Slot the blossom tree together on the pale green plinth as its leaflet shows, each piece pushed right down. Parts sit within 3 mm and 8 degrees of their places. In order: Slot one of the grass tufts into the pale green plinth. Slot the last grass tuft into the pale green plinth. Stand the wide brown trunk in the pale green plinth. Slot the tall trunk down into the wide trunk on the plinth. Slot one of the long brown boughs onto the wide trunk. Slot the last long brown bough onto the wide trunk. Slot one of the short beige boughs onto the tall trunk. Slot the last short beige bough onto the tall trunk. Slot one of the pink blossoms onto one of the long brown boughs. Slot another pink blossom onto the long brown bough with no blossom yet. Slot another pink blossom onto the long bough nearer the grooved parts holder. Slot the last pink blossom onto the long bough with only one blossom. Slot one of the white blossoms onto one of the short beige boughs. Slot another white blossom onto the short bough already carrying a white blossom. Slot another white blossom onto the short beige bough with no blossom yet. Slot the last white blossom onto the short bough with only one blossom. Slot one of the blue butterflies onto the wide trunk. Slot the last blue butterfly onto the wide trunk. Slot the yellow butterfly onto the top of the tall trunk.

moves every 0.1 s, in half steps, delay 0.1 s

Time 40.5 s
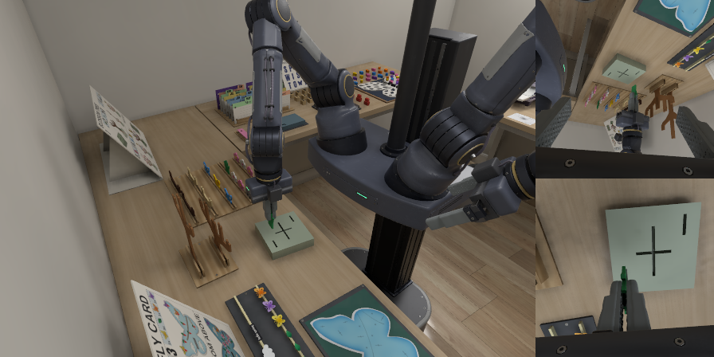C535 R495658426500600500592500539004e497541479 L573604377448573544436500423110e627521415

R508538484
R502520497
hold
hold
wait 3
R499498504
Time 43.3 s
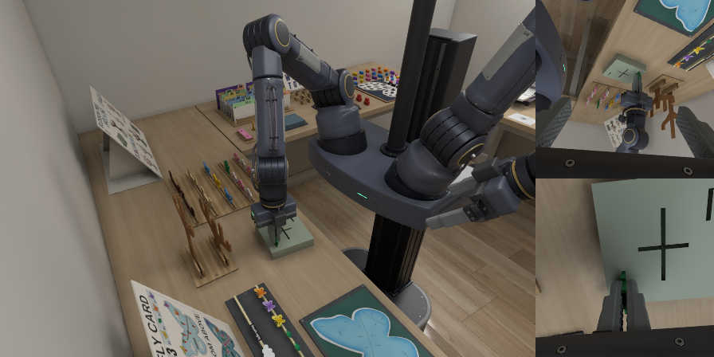C535 R495671424500600500592500538004e495549470 L573604377448573544436500423110e627521414

hold
hold
hold
R501488503
R501472503
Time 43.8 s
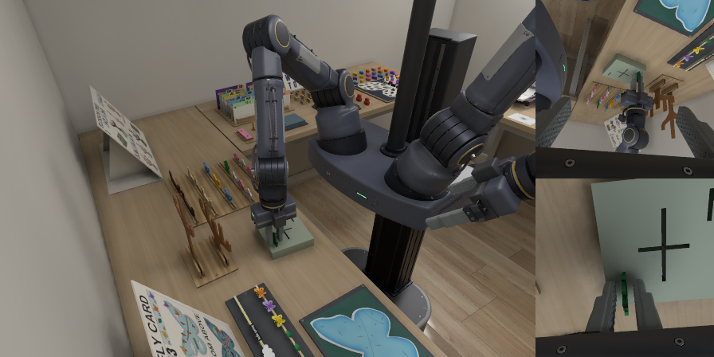C535 R495671424500600500592500538018e495549471 L573604377448573544436500423110e627521415

R499452509
R492430519500498500500
R481426543
R472438572500498500500
R463456593500498500500
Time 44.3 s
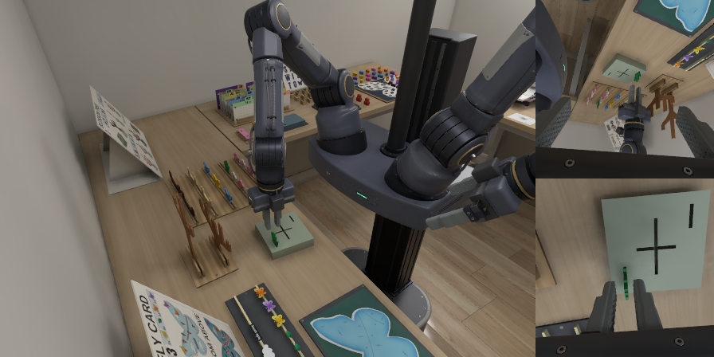C535 R493657430500600500592500539018e496538485 L573604377448573544436500424110e627521414

R456468603500496500500
R456478603
R456484603502496501500 L501498503
R456488603502496501500
R458490604500496500500
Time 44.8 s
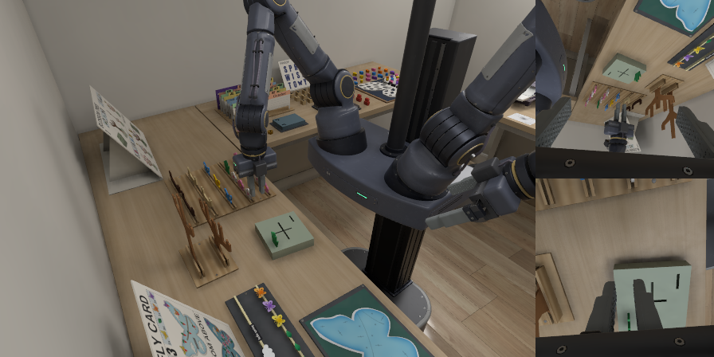C535 R482650456500600500591501542018e496531508 L573604377448573544436500423110e627521415

R457494606500496500500
R457498606
R455500605500496500500
R456504603500496500500
R456506603502496501500
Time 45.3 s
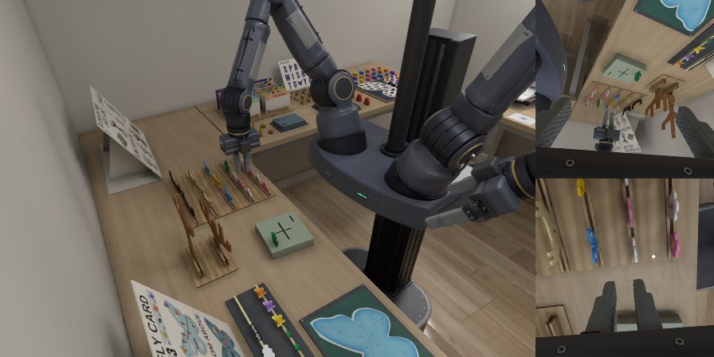C535 R470649483500600499589500545018e498529525 L573604377448573544436500423110e627521414

R456510607
R458516604500496500500
R458522604
R460530593
R465538582502498501500
